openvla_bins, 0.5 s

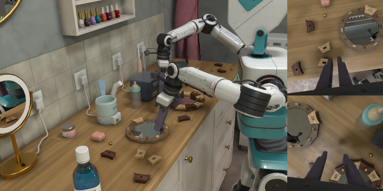R 87 -25 1550, -6 95 31, -2 -31 95, 47. L 59 122 1201, -24 82 52, 48 -36 80, 14. Base. Camera 715, -5 -92 -39

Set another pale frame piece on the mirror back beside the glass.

190 93 187 127 185 134 93 128 128 128 128 128 128 28 128 128 128
